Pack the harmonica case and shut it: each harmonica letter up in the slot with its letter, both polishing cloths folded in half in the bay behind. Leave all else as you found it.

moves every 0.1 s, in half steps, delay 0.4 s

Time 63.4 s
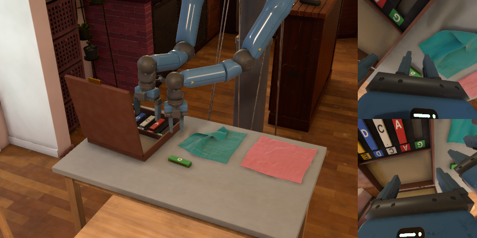C531 R464737653496600494587500451094e501694728 L495750645500600500599500511032e564685680

B491504548
B492503539
B494502530
B496502521
B498501512
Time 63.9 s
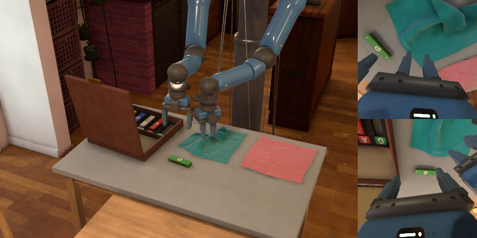C531 R495737633498600493596500474094e513694715 L527750634500600500594500535032e586685685

hold
hold
hold
hold
hold
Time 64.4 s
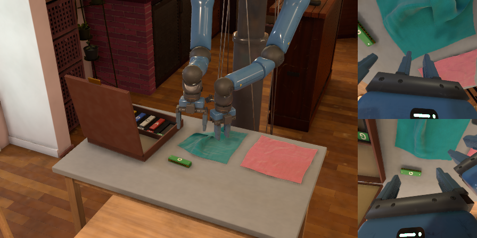C531 R508736629498600493598500482094e519694711 L539750632500600500590500543032e595685689

R499502499500494500460
R496508496500488500460
R491514492501478501460
R489518489501470501500
R486520489503466500461
